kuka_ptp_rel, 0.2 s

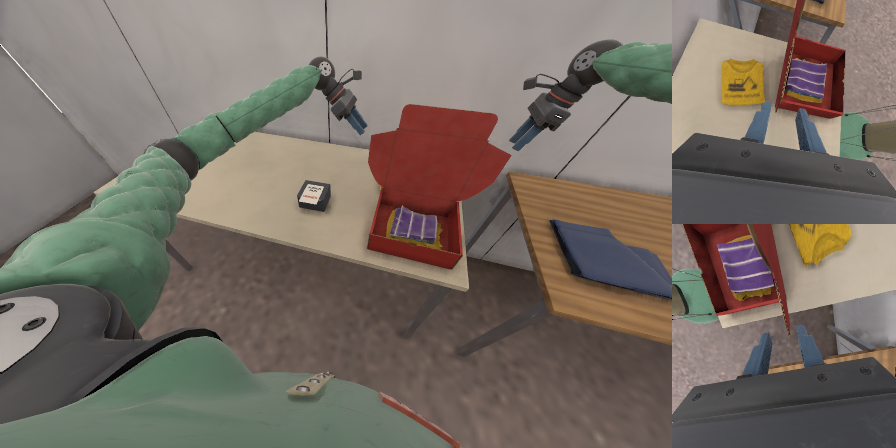R joints 107 46 -111 82 115 -76 -59, 905 -313 362, 0 25 -97, 100 1 0, 36. L joints 71 41 -61 85 107 -77 -52, 902 163 341, 0 -69 -73, -100 -1 0, 35. Torso joints 761. Base. Head 17 49. Camera 141 22 717, 62 20 -76, 29 -96 0

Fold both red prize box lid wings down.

R: PTP_REL {A1 -0.30, A2 0.01, A3 0.03, A4 0.11, A5 -0.19, A6 0.27, A7 0.07}
L: PTP_REL {A1 -0.18, A2 -0.26, A3 -0.07, A4 -0.05, A5 -0.24, A6 0.23, A7 0.03}
